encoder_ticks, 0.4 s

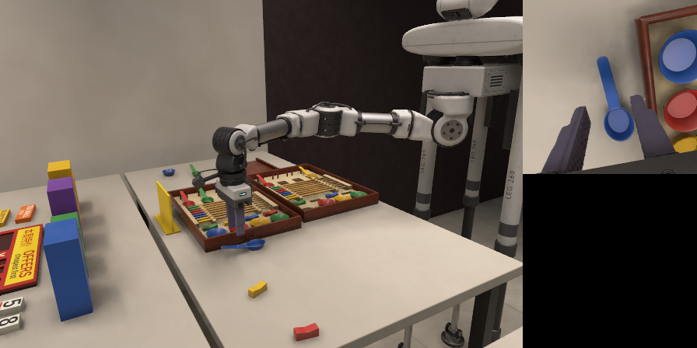R joints 32 96 -95 54 -83 90 20, 908 -59 76, -1 -1 -100, 3 -100 1, 40. Torso joints 583. Base. Camera 1232 778 492, -41 -86 -30, -89 44 -4
2412,3140,968,2666,1109,3073,2280,40,583,0,0,2048

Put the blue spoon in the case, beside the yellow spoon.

2428,3139,971,2693,1111,3068,2291,30,583,0,0,2048
